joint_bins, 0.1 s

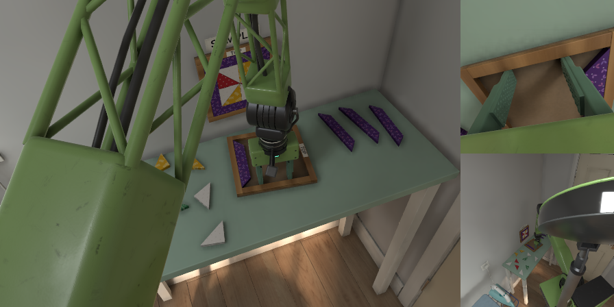R joints 4 58 110 0 11 -27, 808 -51 17, 1 0 -100, -40 92 0, 64. Torso joints 816. Base. Camera 244 -181 759, 62 27 -74, 27 -96 -12

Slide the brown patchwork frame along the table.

128 128 128 128 128 128 157 128 128 128 128
